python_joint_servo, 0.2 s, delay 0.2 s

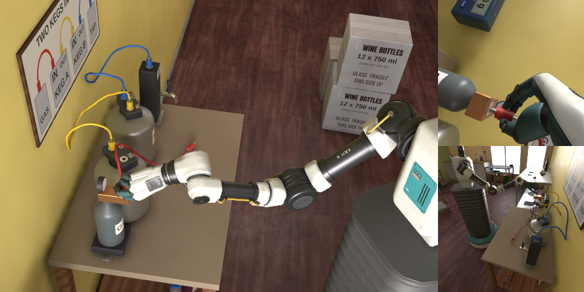R joints 45 8 69 -15 -48 -53, 719 -397 1038, 44 -77 -45, 86 51 -2, 14, tips 16 31 124, 23 60 125, 7 60 125, -10 43 56, -22 42 51. Torso joints 360. Base. Camera 940 616 2163, -32 -65 -69, -92 38 7
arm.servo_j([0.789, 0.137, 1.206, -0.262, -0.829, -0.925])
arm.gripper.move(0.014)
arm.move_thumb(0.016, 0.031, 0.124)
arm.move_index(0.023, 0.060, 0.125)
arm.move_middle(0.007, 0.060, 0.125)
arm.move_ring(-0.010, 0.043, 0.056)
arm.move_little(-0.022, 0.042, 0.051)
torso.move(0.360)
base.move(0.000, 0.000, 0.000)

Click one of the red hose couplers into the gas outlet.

arm.servo_j([0.786, 0.138, 1.184, -0.266, -0.806, -0.917])
arm.gripper.move(0.000)
arm.move_thumb(0.016, 0.048, 0.119)
arm.move_index(0.022, 0.051, 0.122)
arm.move_middle(0.006, 0.053, 0.122)
arm.move_ring(-0.010, 0.044, 0.055)
arm.move_little(-0.021, 0.042, 0.051)
